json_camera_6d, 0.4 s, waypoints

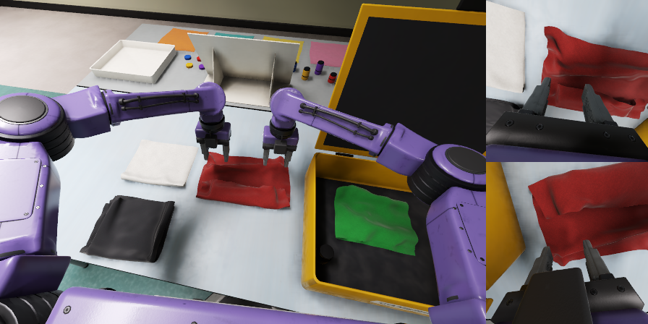R 104 -3 684, -1 66 75, -99 -8 6, 55. L -86 -20 696, -1 66 75, 99 9 -6, 55. Base. Head 6 54. Camera 642, 0 -58 -81
{"right": {"position": [0.104, -0.003, 0.684], "rotation": [-0.100, 0.748, -0.656, -0.995, -0.081, 0.059], "gripper": 0.055}, "left": {"position": [-0.086, -0.020, 0.696], "rotation": [0.106, -0.743, 0.661, 0.994, 0.087, -0.061], "gripper": 0.055}, "base": [0.000, 0.000, 0.000], "head": [0.100, 0.950]}

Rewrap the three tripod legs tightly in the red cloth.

{"right": {"position": [0.114, -0.017, 0.720], "rotation": [-0.068, 0.778, -0.625, -0.998, -0.051, 0.044], "gripper": 0.047}, "left": {"position": [-0.090, -0.035, 0.734], "rotation": [0.131, -0.774, 0.620, 0.991, 0.105, -0.078], "gripper": 0.047}, "base": [0.000, 0.000, 0.000], "head": [0.100, 0.951]}
